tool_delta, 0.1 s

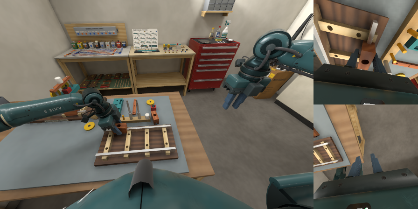R 286 274 295, 0 100 0, 100 0 8, 30. L -187 444 307, 24 97 2, -9 0 100, 40. Base. Camera 511, 0 67 74, 100 0 0

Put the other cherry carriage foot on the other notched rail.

R500500500 L500500495500500500500 B500500500
